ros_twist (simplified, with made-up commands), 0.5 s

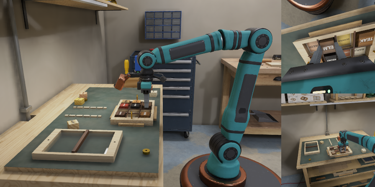R 494 80 62, -1 0 -100, 1 100 0, 42. Base. Camera 443 1218 466, 7 -95 -29, -100 -7 -1

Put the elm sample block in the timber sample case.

twist: {linear: {x: 0.000, y: 0.000, z: -0.003}, angular: {x: 0.00, y: -0.01, z: 0.00}}
gripper: {position: 0.046}
cmd_vel: {linear: {x: 0.000, y: 0.000}, angular: {z: 0.000}}
